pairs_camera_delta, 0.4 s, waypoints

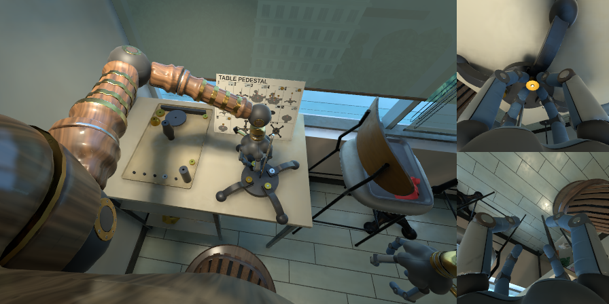R 558 394 659, 0 55 84, -95 -26 17, 80, tips 0 -50 179, 50 0 179, 0 50 179, -50 0 179. L 120 50 890, 5 62 78, -5 -78 62, 30, tips 0 25 179, 24 0 179, 0 -25 179, -25 0 179. Base. Camera 1701, 0 -55 -84

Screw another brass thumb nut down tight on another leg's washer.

R: position x=+0 y=+0 z=+0 grip=-1 thumb thumb_x=+0 thumb_y=+0 thumb_z=+0 index index_x=+0 index_y=+0 index_z=+0 middle middle_x=+0 middle_y=+0 middle_z=+0 ring ring_x=+0 ring_y=+0 ring_z=+0 | L: position x=+0 y=+2 z=+1 rotation rx=+0.5 ry=+7.1 rz=+9.2 grip=-8 thumb thumb_x=+0 thumb_y=-3 thumb_z=+0 index index_x=-5 index_y=+0 index_z=-1 middle middle_x=+0 middle_y=+5 middle_z=+0 ring ring_x=+5 ring_y=+0 ring_z=-1 | base forward=+0 left=+0 turn_left=+0.0
